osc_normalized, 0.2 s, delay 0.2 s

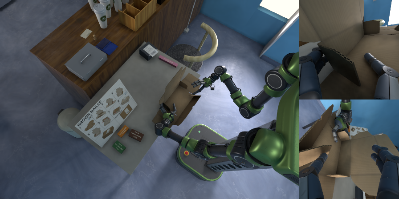R 424 -166 901, 47 86 -19, 28 6 96, 110, tips 0 -64 146, 12 63 147, -12 63 147. L 531 14 806, 52 -84 -12, -83 -47 -32, 83, tips 0 47 146, 12 -55 146, -12 -51 147. Base. Camera 389 567 2170, 19 -34 -92, -82 -57 4

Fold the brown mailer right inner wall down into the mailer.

[-0.133, -0.157, -0.145, 0.192, -0.036, -0.117, -0.71, 0.000, 0.009, 0.003, 0.000, -0.007, 0.000, 0.000, -0.001, -0.006, 0.000, 0.000, 0.000, 0.000, 0.000, 0.000, -0.36, 0.000, 0.000, 0.000, 0.000, 0.000, 0.000, 0.000, 0.000, 0.000, 0.000, 0.000, 0.000]
